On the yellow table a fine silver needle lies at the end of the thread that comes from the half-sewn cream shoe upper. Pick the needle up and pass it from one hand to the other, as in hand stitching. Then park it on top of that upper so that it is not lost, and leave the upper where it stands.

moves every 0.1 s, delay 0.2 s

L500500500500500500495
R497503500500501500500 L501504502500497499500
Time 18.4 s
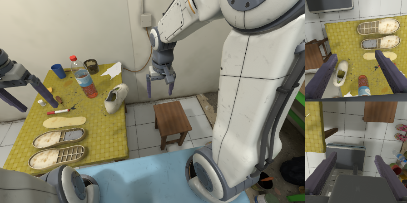C551 R507612347500600500598500518080e530506292 L412586311500600500402500482080e449502251

R494508501500502500500 L503510504499493498494
R489514502500504500500 L504519507499487496500
R485519502500505500500 L506527510498482494495
R481522502500507500500 L507532512498479493500
R480523503500507500500 L508534512498478492495
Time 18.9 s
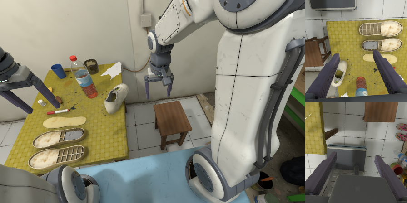C551 R504615348500600500599500515080e528506294 L413590312503600499404503473065e448502253

R480524503500507500500 L508534513498477492500
R480524503500507500500 L508534513498477492495
R479524503500507500500 L508534513498477492500
R479524503500507500500 L508534513498477493495
R480524503500507500500 L508534513498477493500
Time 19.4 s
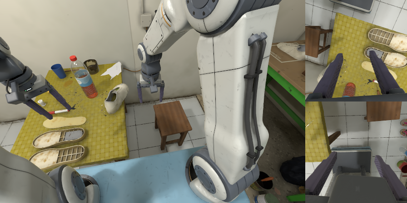C551 R496625349501600500600499505080e522510301 L416604318515599499418511443055e441503264

R480524503500507500500 L508534513498477493495
R480524503500507500500 L508534513498477492500
R480524502500507501500 L507534513498477492495
R480524503501507501500 L507534513498477492500
R480524503501507500500 L508534513498477492495
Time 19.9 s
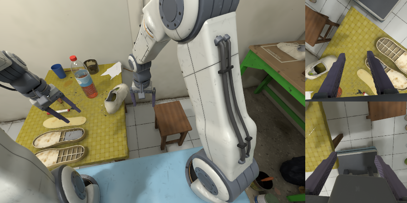C551 R488635350501600499600499495080e514516309 L419619323525597502443516419040e433507276

R480524503500507500500 L508533512498477493500
R480524503500507500500 L508534512498477493495
R480524503500507500500 L508534513498477493500
R479524503500507500500 L508534513498477492495
R480524503500507500500 L507534513498477492500
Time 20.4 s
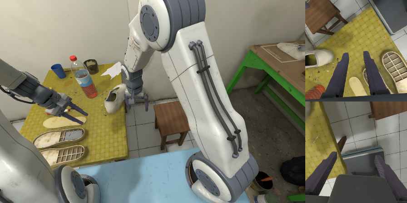C551 R479645351501600500599499485080e507523314 L422633329534594509475518405030e425513286

R480524502500507500500 L507534513498477492495
R480524502500507500500 L507534513498477493500
R480525503500507501500 L508534513498476493495
R481525503500507501500 L508533513498476493500
R481525503500507500500 L508533513498477492497
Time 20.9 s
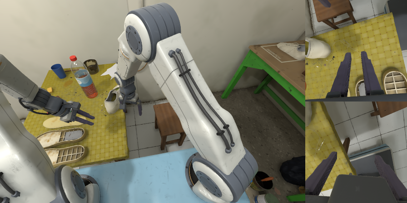C551 R470657352501600499597499474080e497534319 L426649335540589519513515402015e416524299

R481525502500507500500 L508533513498477492500
R481525502501507500500 L508534514498477493500
R482525503501507500500 L508534514498477493500
R482526503500507500500 L508534514498477493500
R483525503500507500500 L507532513498478493500
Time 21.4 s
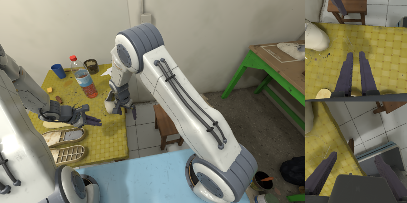C551 R463666353501600499594499465080e492542322 L429662340542586529543509410012e412534307

R486523502500506500500 L507529513498479494500
R489519502500505500500 L506523511499483495500
R491515501500504501500 L504518509499487496500
R494510500 L502511506500491497500
L501506503
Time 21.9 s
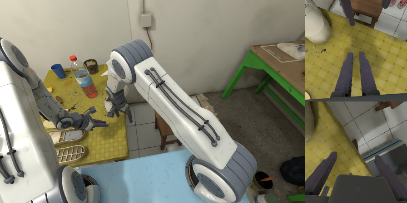C551 R457676354502600499590498457080e486552324 L432674345540583539568502427012e410547315

hold
hold
hold
L505503504
R500501501 L509507508
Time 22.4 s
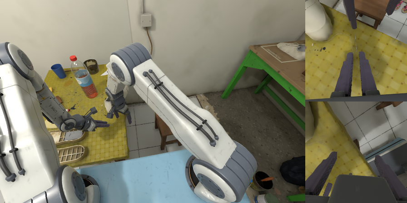C551 R455678354501600499589499455080e485555324 L433676346539583541572500431012e410550317

R500507501501500499500 L512511511
R500514502 L512513512
R499518501 L510514510
R500518501 L508513508
R500515500 L505512505
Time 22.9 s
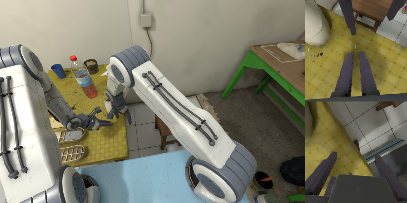C551 R455680355501600500589499455080e485556324 L436680350539583541572500431012e413553320

R500511500 L502510502
R500508500 L500507501
R500506500 L500504500
hold
hold
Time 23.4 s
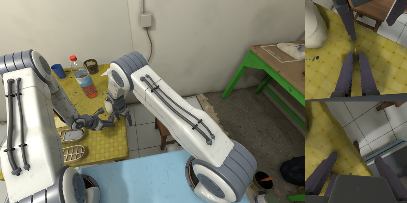C551 R455686355502600500589499455080e484561325 L438684351539582541572500431012e414558323

hold
hold
L500500500500500500488
hold
hold
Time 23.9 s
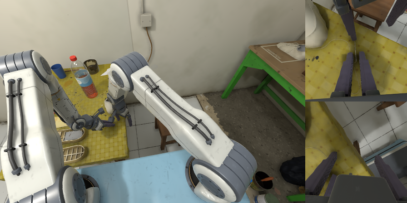C551 R455686355501600500589499455080e483562326 L438685351539582541572500431011e414559323

R501498501
R501494501500501500488
R503487503502502501500 L501495500498500499500
R506482505503505502488 L501486502496499499500
R507477509506507503500 L504479504492498497500
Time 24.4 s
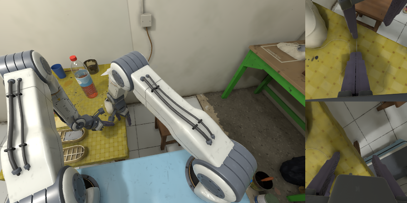C551 R455685355501600500589499455068e484561326 L438685351539582541572500431000e414559323

R507475512508510503488 L507475507487496495500
R506474514509511504500 L510475511483495493500
R506473516510512505487 L511476514481494493500
R506474517510512505500 L513478516480493493500
R505474517510512505488 L514480517480493494500
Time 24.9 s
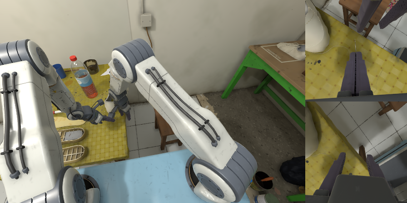C551 R458676360497599510583508445032e487552324 L441676354543585530574485435000e418551321

R505475518510512504500 L515482518480494494500
R504475519510512504493 L515483518480494493500
R503477519510512504500 L515485517481494494500
R501479518509511504500 L514486515482494494500
R500486515507509504500 L512488513485495495500
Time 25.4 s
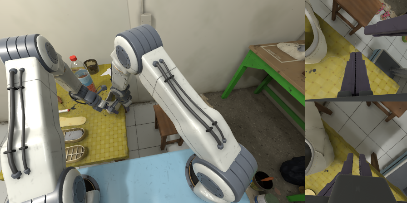C551 R460665367494597525571522434012e491543322 L447668362550586510577461449000e425548323

R497493511506507503500 L509491510488496496500
R497499506 L506494507
R497501502
L501499501499499499500
hold
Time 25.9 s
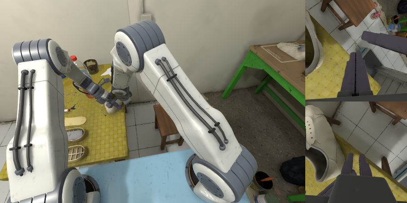C551 R460661372493594534563531429012e492540320 L451664366555584497577449462000e428552325

hold
L500500500500500500500
R499502500501500500500
R496508501504498498500
R491514501507497497500
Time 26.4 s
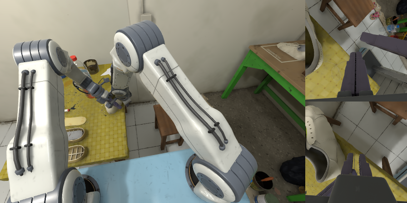C551 R459661372493593535563532429012e492540320 L451664367555583497577448463000e428552325

R490514501506497497500
R492512500
R495507500
hold
hold
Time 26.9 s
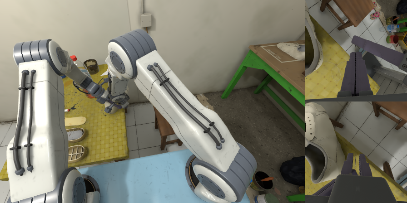C551 R456666373494591541566534433012e488545320 L451664367555583497577448462000e428552325

hold
R500500500500500500488
hold
hold
R500500500
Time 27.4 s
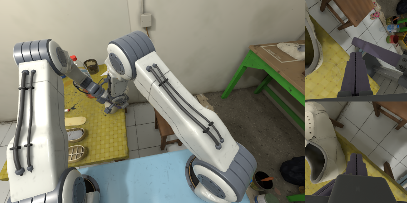C551 R456666373494591541566534433000e487546320 L451664367555583497577448462000e428552325

hold
hold
L500500500500500500512
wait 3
L499498500
L493491501
R499499502501499500500 L486482502500500500504
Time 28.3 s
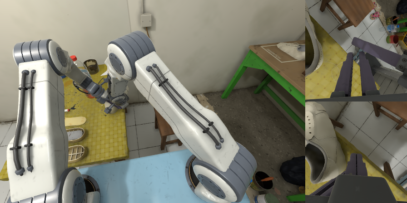C551 R456666373494591541566534433000e487546320 L451664367555583497577448462012e428552325

R496494510501496499500 L476474505
R493490520502491498500 L470470508500500500504
R489486533503487497500 L466472511
R485485542505483497500 L467477511499500500505
R482487548505481497500 L473483510
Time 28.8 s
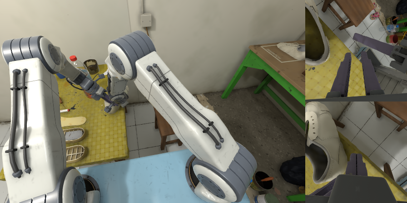C551 R455665375494591541569534436000e487546321 L444656368555583497577448462020e425549323

R481490550505480496500 L480489508
R481492552506479496500 L488494505
R481495552506479496500
R481498552506479496500
R481501551505479496500
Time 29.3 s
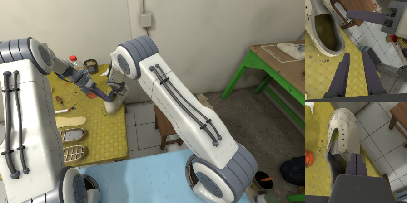C551 R448660394487588545584534458000e490552327 L434649372555583497577448463025e420550322

R483504547505481496500
R485507541505483497500
R488509531504486497500
R492509522503490498500
R496506512502494499500
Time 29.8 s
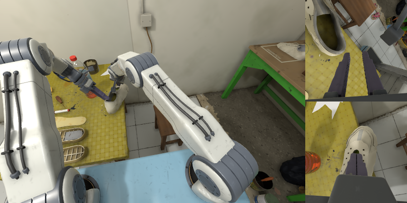C551 R440661415479586546594530485000e491569334 L433649372555583497577448463025e420550322

hold
hold
hold
hold
R501510502500501500500
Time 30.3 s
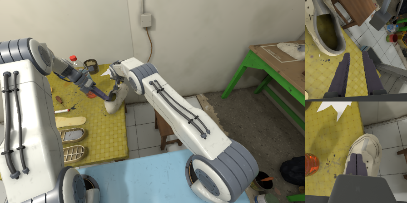C551 R438663420477585546596529495000e492578336 L433649372555583497577448463025e420550322

R502518504501502500500
R502521503
R501515502
R500508501
R500505500
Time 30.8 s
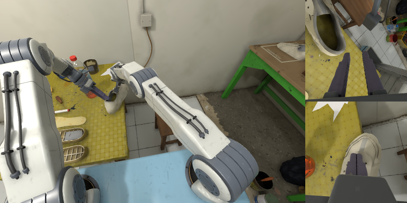C551 R439669421477585547596529494000e492583337 L433649372555583497577448463025e420550321

hold
R500501500
hold
hold
hold
R500499500499500500510
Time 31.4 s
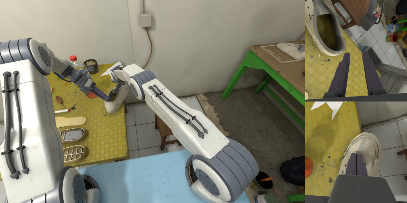C551 R439671421477585547595529494000e492585337 L433649372555583497577448463025e420550322

R500499500499500500508
hold
R501500500500500500500
hold
R500498500
R500494500
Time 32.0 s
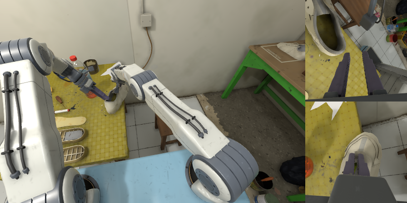C551 R439670421477585547595529493006e492586337 L433649372555583497577448463025e420550322

R500485499
R501474498500500500515
R503459494
R506448490500500500520
R509448486
